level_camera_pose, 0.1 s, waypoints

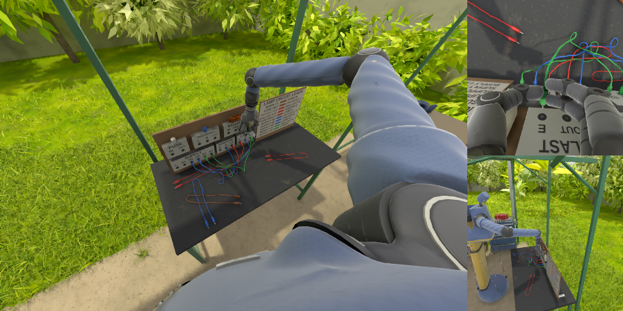R 94 685 794, -2 100 1, -86 -1 -51, 2, tips 0 -14 159, 15 9 160, -15 11 161. Base. Head -23 49. Camera 913, 0 76 65, 100 0 0
R523671448498600501414499449002t500500500i500500500m500500500 B500500500 E500500

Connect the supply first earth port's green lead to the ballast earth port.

R522673450498600502414500448000t500513492i500490494m500487493 E503500
